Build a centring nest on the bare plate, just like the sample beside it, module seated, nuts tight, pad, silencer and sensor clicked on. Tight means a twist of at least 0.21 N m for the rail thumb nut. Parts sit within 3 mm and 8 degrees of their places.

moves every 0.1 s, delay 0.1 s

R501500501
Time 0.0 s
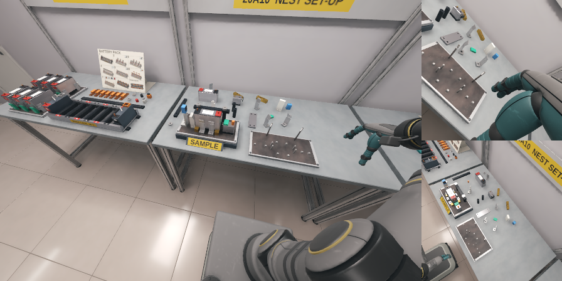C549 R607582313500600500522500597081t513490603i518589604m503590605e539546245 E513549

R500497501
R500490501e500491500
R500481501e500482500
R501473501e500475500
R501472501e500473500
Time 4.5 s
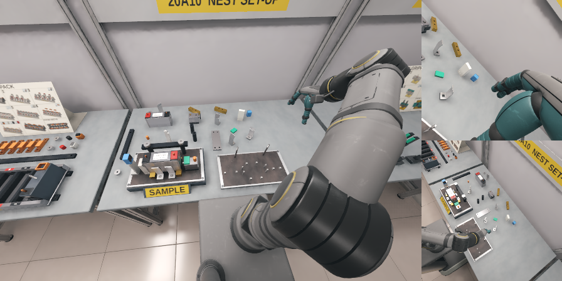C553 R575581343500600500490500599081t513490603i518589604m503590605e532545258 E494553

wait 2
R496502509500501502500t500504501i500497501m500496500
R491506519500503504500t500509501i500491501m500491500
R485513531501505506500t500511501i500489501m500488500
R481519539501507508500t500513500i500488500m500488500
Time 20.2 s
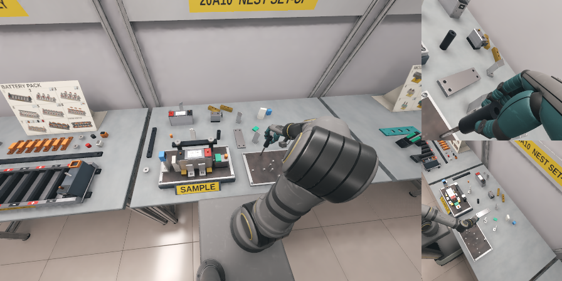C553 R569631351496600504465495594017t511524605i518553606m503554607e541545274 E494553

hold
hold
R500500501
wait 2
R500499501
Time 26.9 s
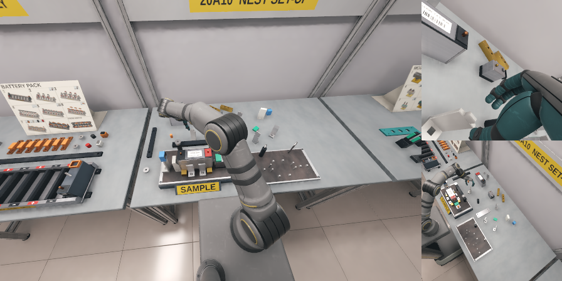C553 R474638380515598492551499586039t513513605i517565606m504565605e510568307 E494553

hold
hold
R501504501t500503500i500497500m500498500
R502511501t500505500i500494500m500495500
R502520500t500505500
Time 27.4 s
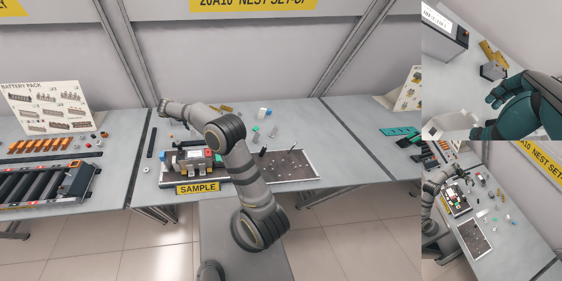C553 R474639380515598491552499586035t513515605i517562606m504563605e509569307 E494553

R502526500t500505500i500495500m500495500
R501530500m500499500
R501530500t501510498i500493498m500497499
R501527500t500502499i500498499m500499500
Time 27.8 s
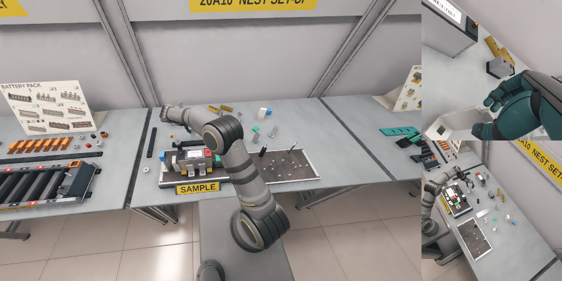C553 R474648380515598491551500586024t513521604i517556605m504559605e508572309 E494553

R501521500500500501500t499500500i500501500e500508507
R501514500t499497501
hold
Rm500499500
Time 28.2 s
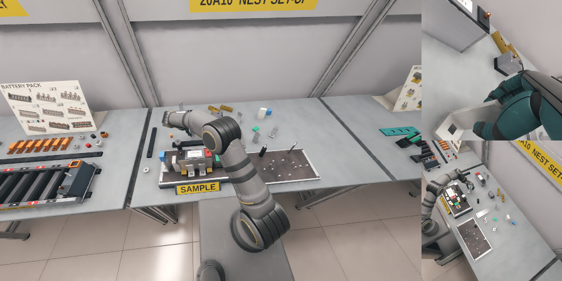C553 R474654380515599491552500586024t512521605i517557605m504558605e508574310 E494553

hold
hold
hold
hold
R502499500
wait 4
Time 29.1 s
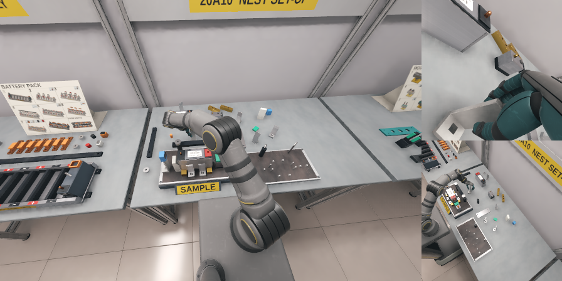C553 R475654380515599491551500586024t512521605i517557605m504557605e508574310 E494553

Rt501509500i501495500m499495501
hold
Rt501509500i501495500m500495501
R501499500t500506500i500495500m500493500
Rt500504500i500495500m500494499
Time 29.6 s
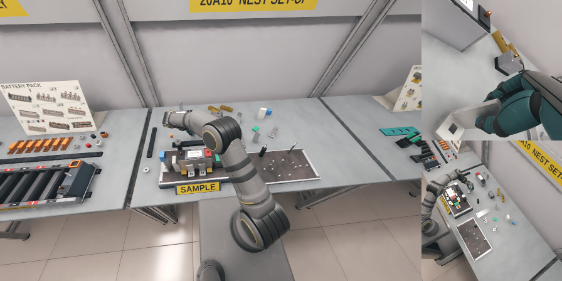C553 R475654380515599491551500586009t513530605i518552605m503551606e508574310 E494553

Ri499495500
Rt500502499i499494499m500497499
Rt500504498i499493498m501496498
Rt499505498i499492498m501495498
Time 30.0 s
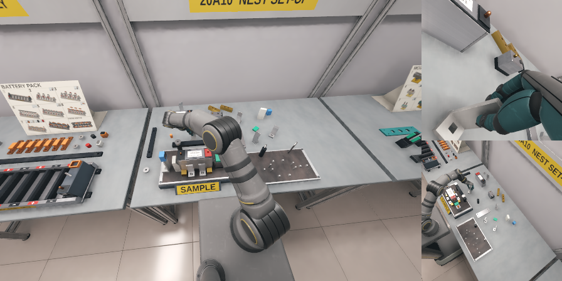C553 R475654380515599491551500586004t513531605i518547605m503547605e508574310 E494553

Rt499508497i500491497m501495498
Rt500511496i500491496
Rt500514496i500490496
Rt500516495i499490496m500497499
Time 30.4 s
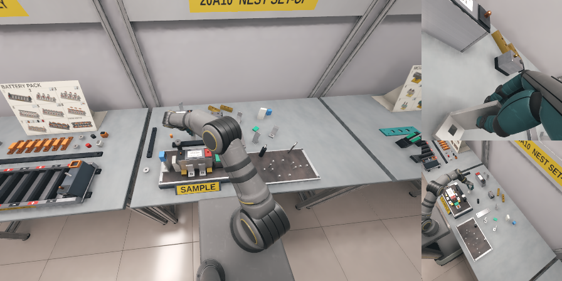C553 R475654380515599491551500586003t512530605i519544605m504546605e508574310 E494553

hold
R502494500
R504485498500501500500
R510473495500503500500
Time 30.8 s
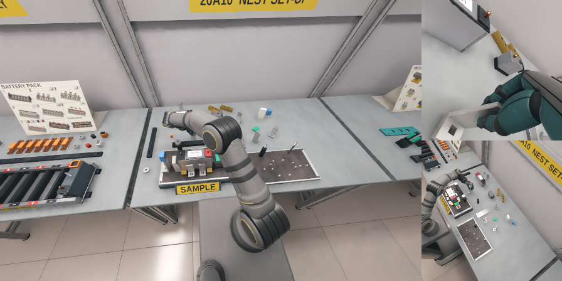C553 R475653379515599491552500586002t511531605i519544605m504547606e508573310 E494553

R516462491500505500500
R523453487500507500500
R528446484500508500500
R531443483499509500500
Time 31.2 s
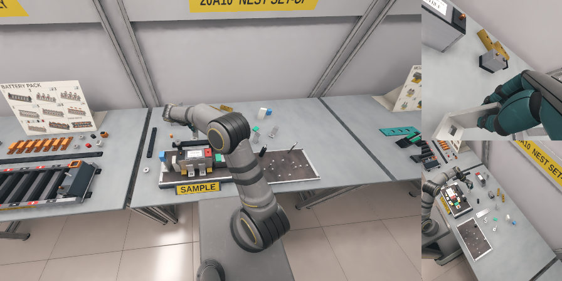C553 R481639376514599491557500582002t511531605i519544605m504547606e513564304 E494553

R532442482499510500500
R533443481499511500500
R536444479499511499500
R541453476499513499500
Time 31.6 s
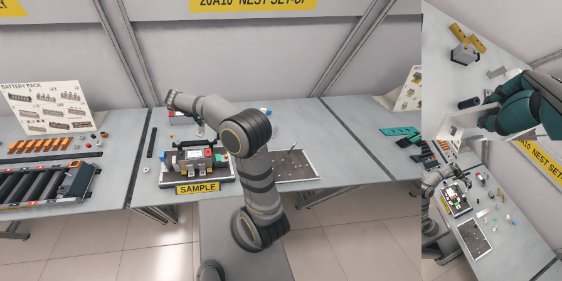C553 R492620370512599489566500575002t511531605i519544605m504547606e520555295 E494553

R548467472499515499500
R554482469499517500500
R557494467500518500500
R558505466500518500500
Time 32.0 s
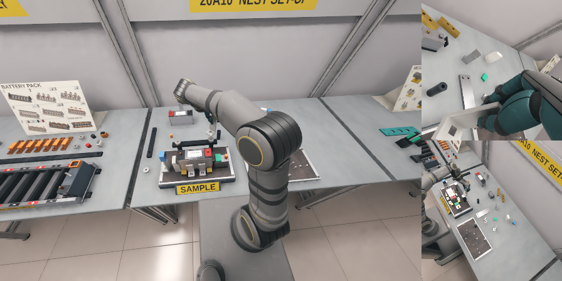C553 R508612360510599487578500562002t511531605i519544605m504547606e527548284 E494553

R557516467499518499500
R555525468499517499500
R553531470499517500500
R551534470499517500500
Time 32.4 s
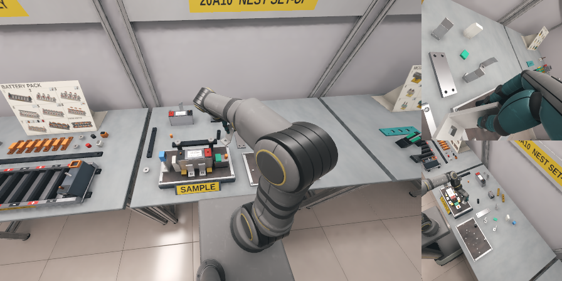C553 R526619349508599485589500546002t511531605i519544605m504547606e532546276 E494553

R550536471500516500500
R550537471500516500500
R550537471500516500500
R548536471499515500500
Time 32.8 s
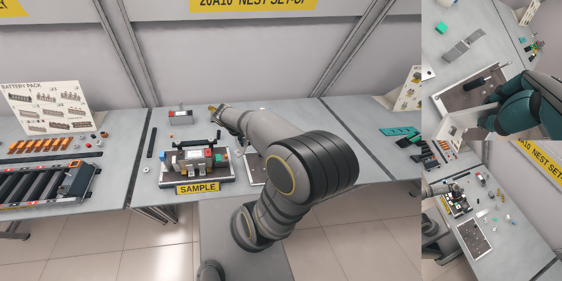C553 R542631340504599484596500528002t511531605i519544605m504547606e535545272 E494553

R546534473499514499500
R540530476499512499500
R532526481500510500500
R522518487500507500500
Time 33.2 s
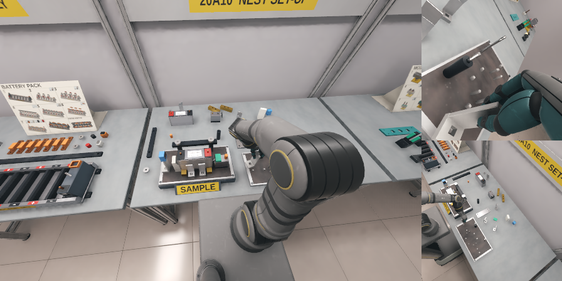C553 R556642331502598482599500514002t511531605i519544605m504547606e536545273 E494553

R512511493
hold
hold
hold
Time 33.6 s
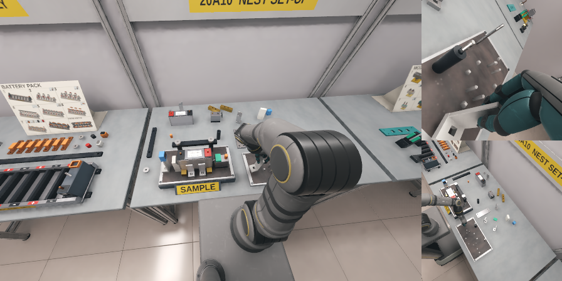C553 R559645329502598482599500511002t511531605i519544605m504547606e536545274 E494553

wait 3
R500499501
hold
hold
R500501501499506499500
R500502500498511498500
R499503500497515497500
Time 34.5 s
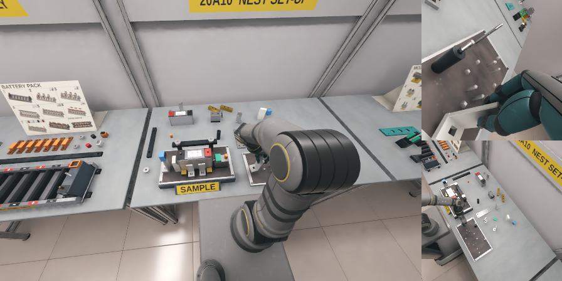C553 R558645329502598482600499506002t511531605i519544605m504547606e536546277 E494553

R499502500497515497500
R500501500498511498500
hold
hold
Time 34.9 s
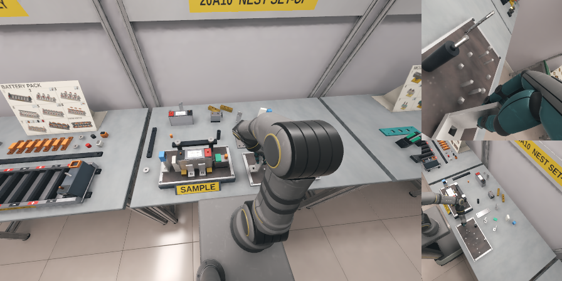C553 R558646329502598479600496492002t511531605i519544605m504547606e535547281 E494553

hold
hold
R501502500
R501504500
R501505499499500501500
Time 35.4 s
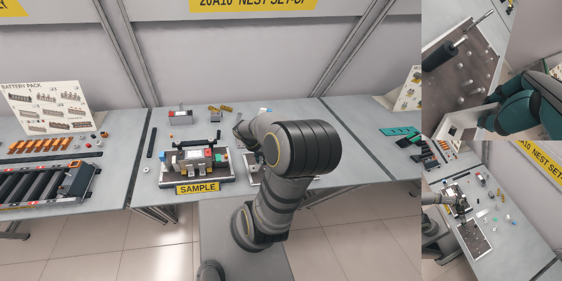C553 R558646329502598479600496492002t511531605i519544605m504547606e535547282 E494553

R501506500
R501506500
R501506501500500500500
R500507501
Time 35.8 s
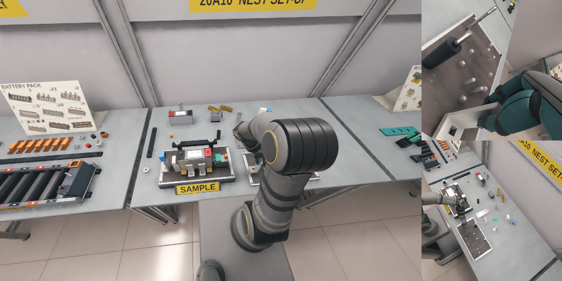C553 R558648329501598478600497492002t511531605i519544605m504547606e535547283 E494553

R500508500
R500506500
hold
hold
